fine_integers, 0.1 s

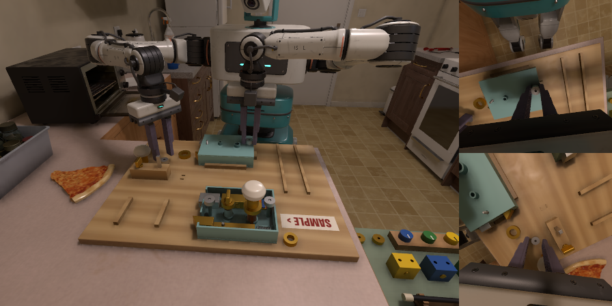R 429 -221 951, 0 0 -100, 87 -49 0, 34. L 329 15 974, 0 0 -100, -5 100 0, 22. Base. Camera 968 95 1331, -83 -18 -53, -22 98 0
42852,-22107,95138,27054,15914,-19,3443,32949,1523,97425,783,-31386,22,2151,0,0,0

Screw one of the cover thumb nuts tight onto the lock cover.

42844,-22094,95123,27051,15915,-26,3443,33011,1600,97525,-6698,-30670,14,1690,1,3,2
